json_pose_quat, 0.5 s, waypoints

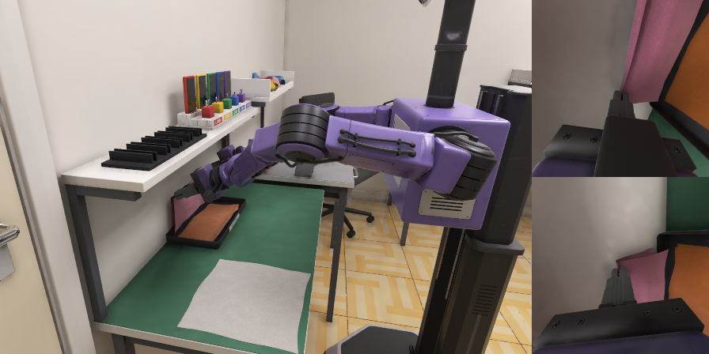R 717 -156 865, 90 -2 -44, -44 0 -90, 2. L 720 57 864, 90 -2 -43, -43 0 -90, 2. Base. Camera 310 873 1254, 18 -92 -35, -98 -19 2
{"right": {"position": [0.717, -0.156, 0.865], "rotation": [0.370, -0.596, 0.604, -0.378], "gripper": 0.002}, "left": {"position": [0.720, 0.057, 0.864], "rotation": [0.372, -0.595, 0.603, -0.380], "gripper": 0.002}, "base": [0.000, 0.000, 0.000]}

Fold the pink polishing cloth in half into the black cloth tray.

{"right": {"position": [0.705, -0.155, 0.842], "rotation": [0.366, -0.598, 0.608, -0.372], "gripper": 0.000}, "left": {"position": [0.707, 0.056, 0.842], "rotation": [0.367, -0.597, 0.607, -0.374], "gripper": 0.000}}
